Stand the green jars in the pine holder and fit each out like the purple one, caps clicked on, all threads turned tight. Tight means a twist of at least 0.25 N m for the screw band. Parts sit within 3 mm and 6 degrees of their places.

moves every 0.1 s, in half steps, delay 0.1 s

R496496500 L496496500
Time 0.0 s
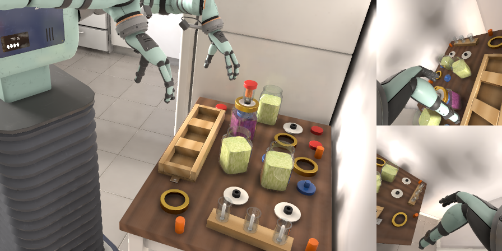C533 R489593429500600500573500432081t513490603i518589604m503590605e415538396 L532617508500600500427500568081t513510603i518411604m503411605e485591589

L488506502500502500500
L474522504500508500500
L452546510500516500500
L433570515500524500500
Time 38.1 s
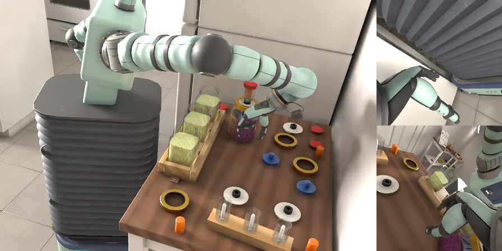C533 R556650474498600500401498511028t513511605i513566605m505536562e519580448 L448752625500600500432500573081t513510603i518411604m503411605e392650636

R581546514499494497500t500507499i500495499
R561532510499496497500t499497501i499506501m500500501
R538520507500496496500
R516510502
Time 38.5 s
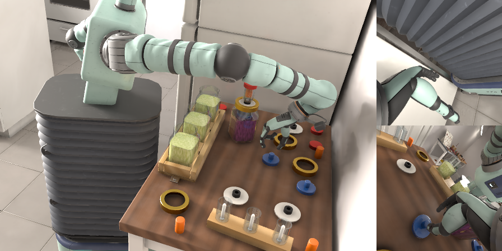C533 R575661478499600500400499506021t513515604i513562605m505536562e533591465 L448752625500600500432500573081t513510603i518411604m503411605e392650636

Ri500502500
hold
hold
hold
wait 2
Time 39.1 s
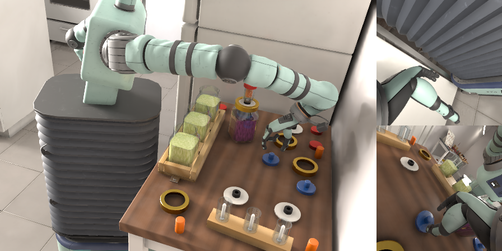C533 R577662478500600500400500505025t512513605i513565605m505536562e534593467 L448752625500600500432500573081t513510603i518411604m503411605e392650636

R499498497
hold
hold
hold
R497508501t500506500i500495500
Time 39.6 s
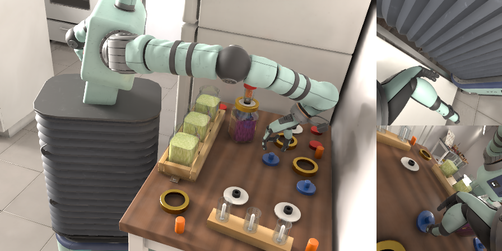C533 R577662477500600500400500505025t512513605i513565605m505536562e534593467 L448752625500600500432500573081t513510603i518411604m503411605e392650636

R497518501
R497522501t500507500i500495500
R497518501t500506499i500495500
R497510501t500506499i500495500
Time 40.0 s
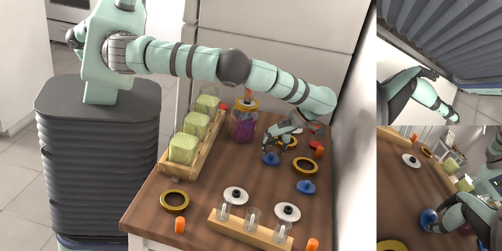C533 R577667478500600500400500505017t513519605i513561605m505536562e535595467 L448752625500600500432500573081t513510603i518411604m503411605e392650636

Rt500505500i500495500
Ri500495500
Rt500503500i500495500
Rt500505500i500495500
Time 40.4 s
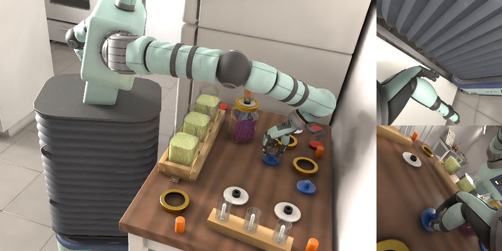C533 R577668478500600500400500505009t513524605i513555605m505536562e535596468 L448752625500600500432500573081t513510603i518411604m503411605e392650636

Rt500505500i500495500
Rt500505500i500494500
Rt500503499i500496499
Rt500507497i501492497m500500498
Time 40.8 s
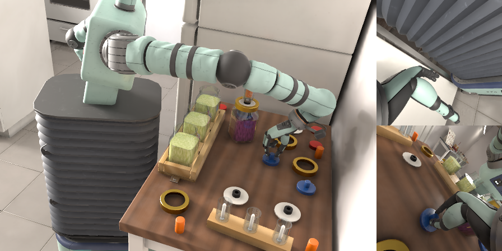C533 R577667478500600500400500505005t513527605i513552606m505536562e535596468 L448752625500600500432500573081t513510603i518411604m503411605e392650636

R498494499t501511496i502489495m500500497
R493478501i502490496
R485456505t501512497i502489497m500500497
R458438513m500500497
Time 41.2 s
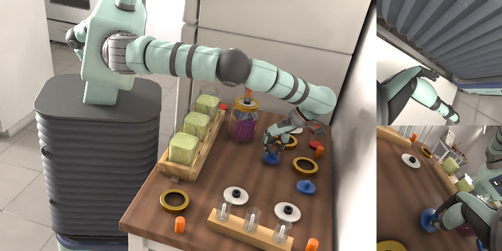C533 R576665478500600500400500505004t513527604i513550605m505537559e534595467 L448752625500600500432500573081t513510603i518411604m503411605e392650636

R426426521
R407422526
R402422528m500500497
R401424530
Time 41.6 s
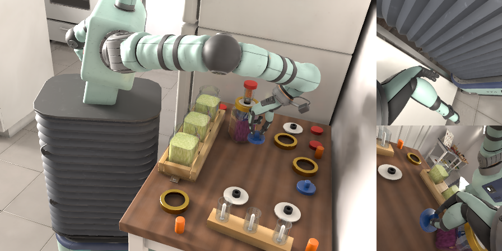C533 R560649483502600500400502505004t513527605i514551606m505537557e525582455 L448752625500600500431500573081t513510603i518411604m503411605e392650636

R401426530
R396432531i501489496m500500498
R394442532e450476468
R398464531e459484474
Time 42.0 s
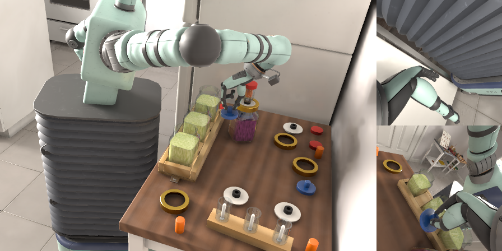C533 R538634489502600500400502505004t513527605i513551606m505537554e512574445 L448752625500600500432500573081t513510603i518411604m503411605e392650636

R408486529t502511496m500501499
R429500520
R453504513
R478502506
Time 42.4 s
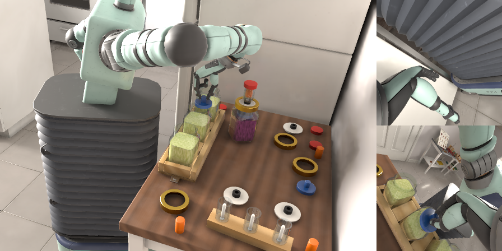C533 R521632495502600500400502505004t513527604i513551606m505538553e504572439 L448752625500600500432500573081t513510603i518411604m503411605e393650636

hold
R496496500501500503500
hold
R497498501
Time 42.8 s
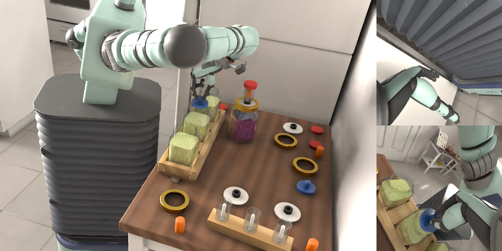C533 R519632495500600500400500505004t513527604i513551606m505538553e504573439 L448752625500600500432500573081t513510603i518411604m503411605e393650636

R497500501
R495502502
R496514500
R497526501
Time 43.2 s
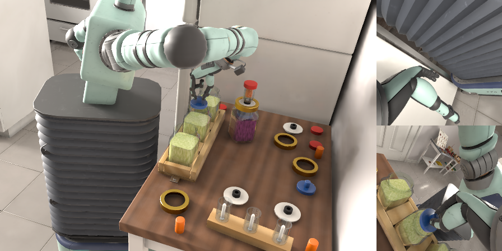C533 R519633495500600500400500505004t513527604i513551606m505538553e504573439 L448752625500600500432500573081t513510603i518411604m503411605e393650636

R497534501
R498536499
R498534499
R498528499
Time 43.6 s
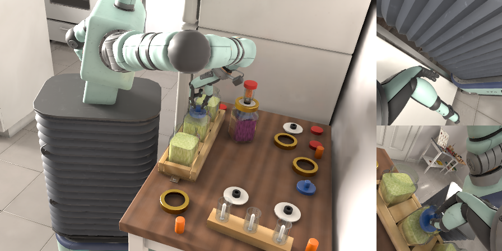C533 R519641495500600500400500505004t513527604i513551606m505538553e506575439 L448752625500600500432500573081t513510603i518411604m503411605e393650636

R497516501
hold
hold
R498498499
Rt500508498i501492498
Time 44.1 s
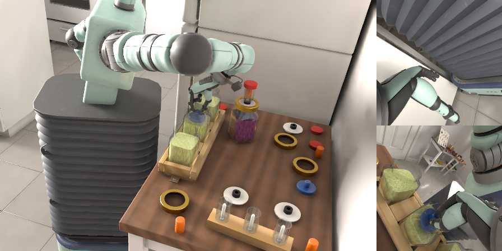C533 R518645495500600500400500505004t513527604i513550605m505538553e507577439 L448752625500600500432500573081t513510603i518411604m503411605e393650636

Rt500503499i500497499
R498500499t500499500i500501500
Rt500499500i500501500
Rt500498500i500502500
hold
Ri500502500
R497496501
R497494501t501499500
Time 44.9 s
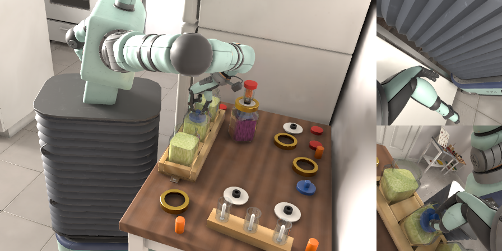C533 R519645495500600500400500505008t513525604i513552605m505538553e507577439 L448752625500600500432500573081t513510603i518411604m503411605e393650636

R498484499i499503500
R498468499
R503452497500496500500m500499502
R513444490500490500500t499501500m500500504e491474507
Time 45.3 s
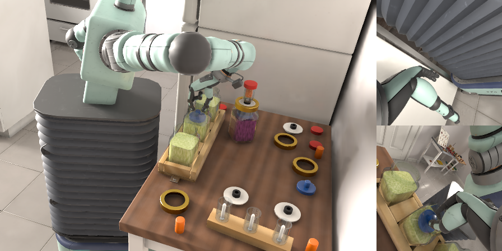C533 R519642495500600500400500505010t514524604i513554605m505538553e506576439 L448752625500600500432500573081t513510603i518411604m503411605e393650636

R540462476500474500500m500499507
R567488459498456499500i500499500
R587510447498444499500m500500504
R596522442498438499500m500500502
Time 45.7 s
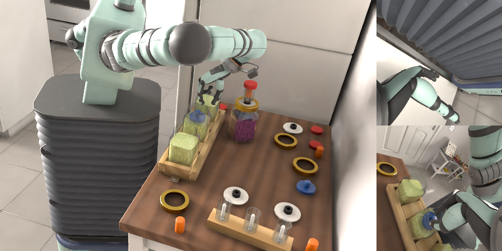C533 R527634490500600500401500485009t513524604i512555605m505536559e507572442 L448752625500600500432500573081t513510603i518411604m503411605e392650636

R599532439498434499500m500500502
R597538439499434497500m500500502
R597542439499434497500m500500502
R600542437499434497500
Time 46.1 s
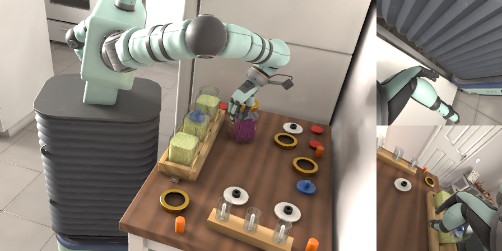C533 R549641477499600501419500442008t513525604i513554605m505536561e516570450 L448752625500600500432500573081t513510603i518411604m503411605e392650636

R600542437499434497500
R600542437499432497500
R600544437499432497500
R597542439500434496500
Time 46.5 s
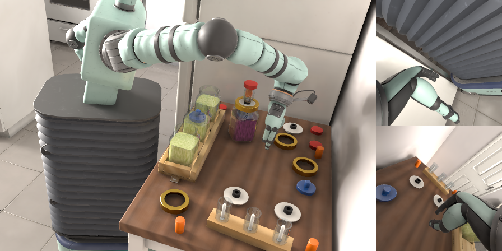C533 R572651463499600501457500410008t513525604i513554605m505536562e522575456 L448752625500600500432500573081t513510603i518411604m503411605e392650636

R588538444500440496500
R578534452499448497500
R558524466499460497500
R538516477500474496500
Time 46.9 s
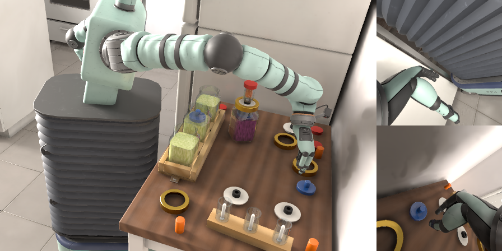C533 R591660451498600500500500400008t513525604i513554605m505536562e527583457 L448752625500600500432500573081t513510603i518411604m503411605e392650636

R518508488500486496500
hold
hold
hold
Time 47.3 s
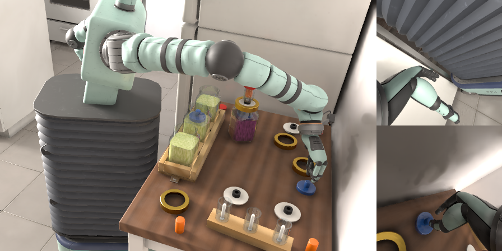C533 R597662448500600500512500401008t513525604i513554605m505536562e527586457 L448752625500600500432500573081t513510603i518411604m503411605e392650636

hold
hold
R497498503
hold
R499496502
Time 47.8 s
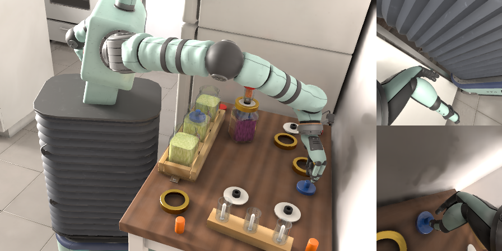C533 R597662448500600500512500401008t513525604i513554605m505536562e527586456 L448752625500600500432500573081t513510603i518411604m503411605e392650636

hold
hold
R496508498t500497500i500502500
R494520500t500492500i500508500
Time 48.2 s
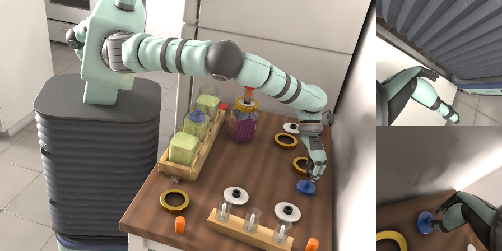C533 R597662448500600500512500401008t513525604i513554605m505536562e527586457 L448752625500600500432500573081t513510603i518411604m503411605e392650636

R496522500t500489500i500511500
R500518500
R498510499
hold
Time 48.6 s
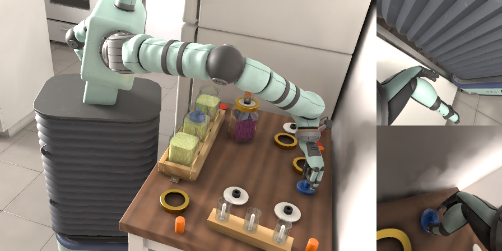C533 R597668448500600500512500401023t513515604i513565606m505536562e528589457 L448752625500600500432500573081t513510603i518411604m503411605e392650636

hold
Rt500499500
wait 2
R499498502t500505500i500494500
hold
Rt500505500
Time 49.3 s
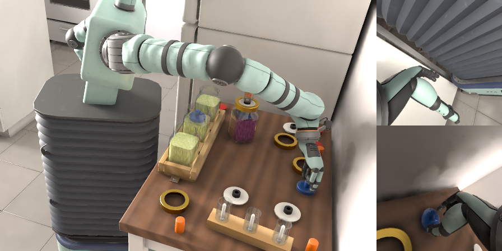C533 R597668448500600500512500401022t513515604i513563606m505536562e528590457 L448752625500600500432500573081t513510603i518411604m503411605e392650636

R498496499t500504500i500494500
Rt500504500i500494500
Rt500504500i500494500
Rt500504500i500494500
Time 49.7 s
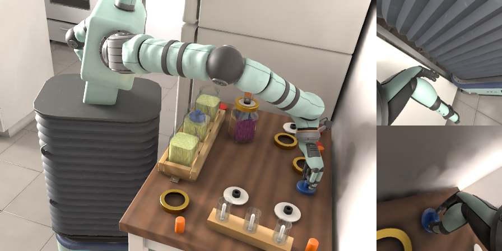C533 R597668448500600500512500401014t513520605i513556606m505536562e528590457 L448752625500600500432500573081t513510603i518411604m503411605e392650636

Rt500504500i501494500
Rt500505500i501494500
Ri501494500
Rt500505500i500495500
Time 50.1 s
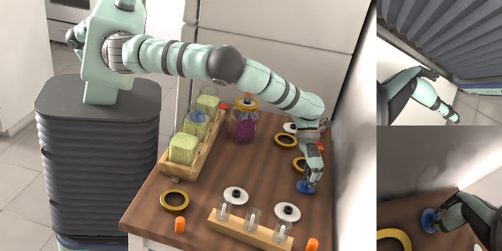C533 R597668448500600500512500401007t513524605i513550606m505536562e528590457 L448752625500600500432500573081t513510603i518411604m503411605e392650636

Rt500503499i500495498
Rt500508497i501492496m500500498
R497494501t501511496i502488495m500500497
R495476502500502500500i502490496
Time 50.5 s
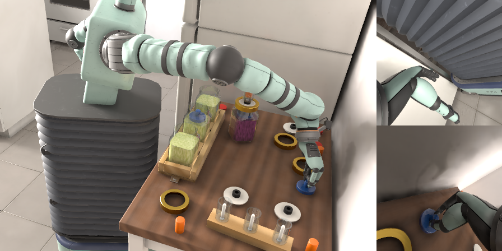C533 R596668448500600500512500401005t513524604i513548605m505536561e528590457 L448752625500600500432500573081t513510603i518411604m503411605e392650636

R486458503500508500500t501512497i502489496m500500497
R458450508500524500500t501511497m500500497
R429448514500542500500
R411452517500556500500
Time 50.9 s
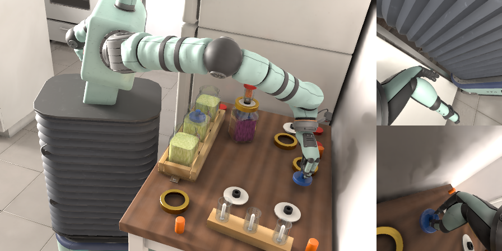C533 R590659449501600500499500400005t513525604i514548605m505537558e526584455 L448752625500600500432500573081t513510603i518411604m503411605e392650636

R403454520499562502500m500500497
R400454521501564503500
R398454521501564503500e460474470
R398454521501564503500m500500498e459482468
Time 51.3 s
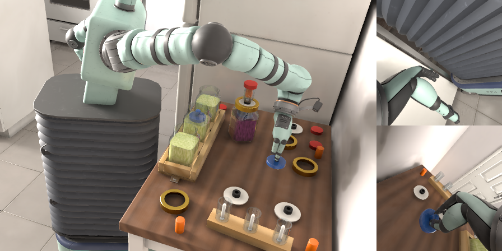C533 R572651453501600500460501408005t513525604i514548605m506537555e519575451 L448752625500600500432500573081t513510603i518411604m503411605e392650636

R399454519501564503500
R398454521501564503500
R398454521500564504500m500501499
R398454521500564504500
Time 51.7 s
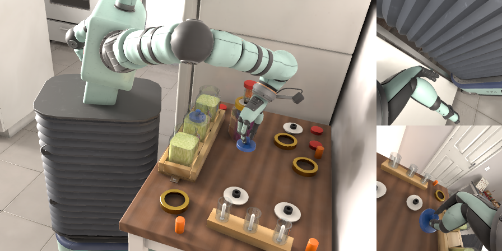C533 R547640458502600500419501442005t513525604i514548605m506537554e507571442 L448752625500600500432500573081t513510603i518411604m503411605e392650636

R400456521501564503500
R400464521501564503500
R401474519501564503500
R410486519501558503500
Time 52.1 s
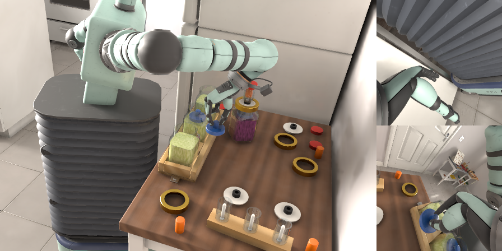C533 R526632462501600500401501486005t513525604i514548605m506538553e491574432 L448752625500600500432500573081t513510603i518411604m503411605e392650636

R421496517501550503500
R441502512501536503500
R461502510501524503500
R480502507499514502500
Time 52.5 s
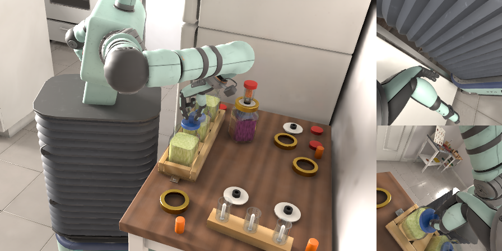C533 R511632465501600500402501519005t513525604i514548605m506538553e476582425 L448752625500600500432500573081t513510603i518411604m503411605e392650636

R493500501499504502500
hold
R499496502
hold
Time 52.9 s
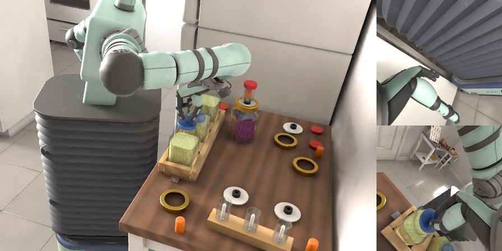C533 R509632465500600500403500522005t513525604i514548605m506538553e473583424 L448752625500600500432500573081t513510603i518411604m503411605e392650636

R497498501
R496502500
R496514500
R497526501
R499532502
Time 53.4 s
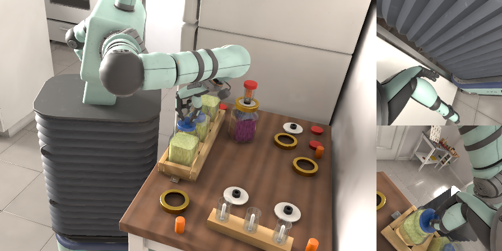C533 R509634465500600500403500522005t513525604i514548605m506538553e473583424 L448752625500600500432500573081t513510603i518411604m503411605e392650636

R499534502
R497532501
R497526501
R497514501
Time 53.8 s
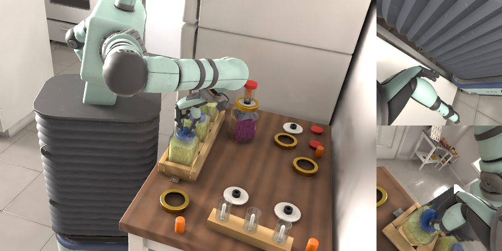C533 R509642466500600500403500522005t513525604i514548605m506538553e475583424 L448752625500600500432500573081t513510603i518411604m503411605e392650636

hold
hold
hold
hold
R500498500t502509498i501492498
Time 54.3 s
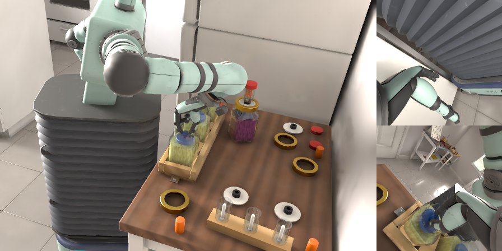C533 R509645466500600500403500522005t513525604i514548605m506538553e475583424 L448752625500600500432500573081t513510603i518411604m503411605e392650636

Rt500503499i500497499
R497498501t500499500i500501500
Rt500498500
Rt500498500i500502500
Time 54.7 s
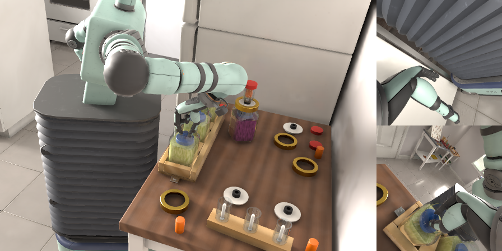C533 R509645466500600500403500522007t513524604i513550606m506538553e475583424 L448752625500600500432500573081t513510603i518411604m503411605e392650636

R499496502t500498500
hold
R500494500t500498500
R500484500t500497500
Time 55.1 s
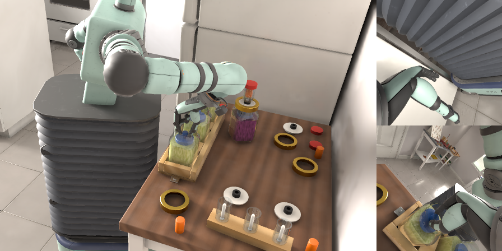C533 R509645466500600500403500522008t513524604i513551606m506538553e475583424 L448752625500600500432500573081t513510603i518411604m503411605e392650636

R500470500
R500450500t500499500
R503436497t500502500i500503499m500500503
R520446484t500503500m500500504
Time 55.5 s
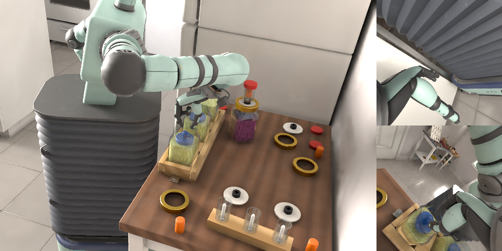C533 R509637465500600500403500522011t513521604i513551606m506538553e474583424 L448752625500600500432500573081t513510603i518411604m503411605e392650636

R540468467i500503500m500498505
R562500450m500499505
R576528438m500500503
R576556438m500501503e556486517
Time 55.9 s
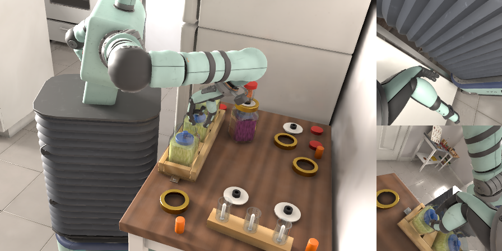C533 R520633457500600500403500523009t513524604i513555605m506536559e478581425 L448752625500600500432500573081t513510603i518411604m503411605e392650636

R567576443m500500502e563490520
R564582446m500500502
R560582449
R554576453m500500501
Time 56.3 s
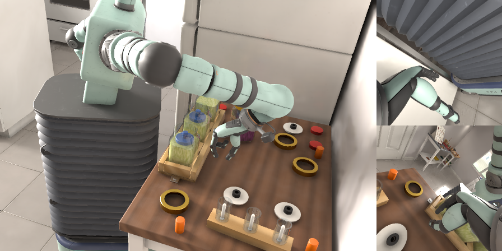C533 R536650444499600501403499523009t513524604i513555605m506537561e492580430 L448752625500600500432500573081t513510603i518411604m503411605e393650636

R545564460
R531546472
R520530482
R510514491
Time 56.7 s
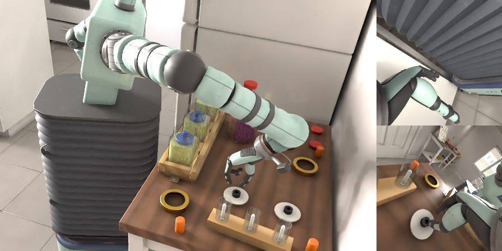C533 R545663436499600500403499522009t513524604i513555605m506537562e504585434 L448752625500600500432500573081t513510603i518411604m503411605e392650636

hold
hold
R497496501
hold
hold
